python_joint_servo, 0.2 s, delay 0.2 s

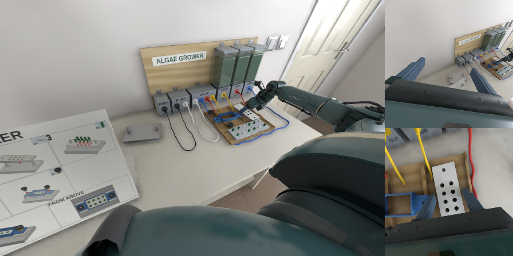R joints 44 75 -49 69 -91 54 -14, 518 -590 889, 49 2 -87, 2 -100 -1, 65. L joints 98 54 -35 123 -97 86 23, 413 173 1360, 82 -46 -35, -56 -79 -26, 110. Torso joints 395. Base. Head -26 43. Camera 103 -36 1328, 65 -32 -69, -44 -90 0
right.servo_j([0.769, 1.310, -0.855, 1.201, -1.593, 0.935, -0.241])
right.gripper.move(0.065)
left.servo_j([1.711, 0.948, -0.609, 2.138, -1.699, 1.499, 0.404])
left.gripper.move(0.110)
torso.move(0.395)
base.move(0.000, 0.000, 0.000)
head.move(-0.457, 0.759)

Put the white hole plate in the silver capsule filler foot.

right.servo_j([0.771, 1.310, -0.855, 1.200, -1.594, 0.937, -0.241])
right.gripper.move(0.025)
